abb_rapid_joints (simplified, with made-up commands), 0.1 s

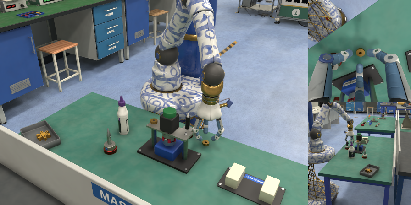R joints -67 27 -18 111 11 44 13, 322 335 45, 0 -1 -100, 87 49 0, 39, tips 0 -27 146, 24 14 147, -24 14 147. Torso joints 371. Base. Camera 1182 668 715, -72 -48 -50, -55 84 -1
MoveAbsJ [-66.7,26.8,-17.6,111.2,10.6,44.0,13.5], v10, fine, tool0;
g_MoveTo 38.9;
Set_thumb [0.0,-27.0,146.1];
Set_index [23.9,13.6,146.7];
Set_middle [-24.0,14.2,146.9];
Set_torso [370.8];
Set_base [0.0,0.0,0.0];

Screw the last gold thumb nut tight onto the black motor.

MoveAbsJ [-66.3,27.5,-17.3,111.2,10.9,43.2,13.1], v30, fine, tool0;
g_MoveTo 39.0;
Set_thumb [0.0,-27.5,145.7];
Set_index [23.7,13.6,146.7];
Set_middle [-23.8,14.7,146.7];
